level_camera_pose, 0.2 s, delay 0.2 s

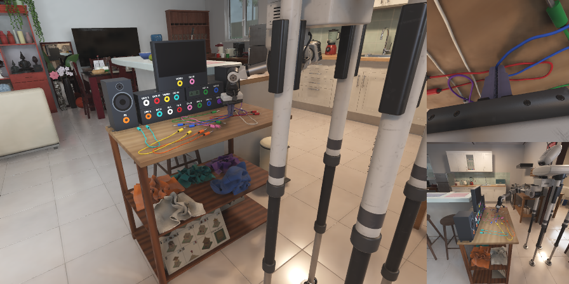R 78 381 1301, -7 97 25, -96 1 -30, 3. Base. Camera 1209, -2 39 92, 100 5 0
R520595575493597525404501470003 B500500500

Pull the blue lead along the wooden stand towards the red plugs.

R520595575493597525404501470024
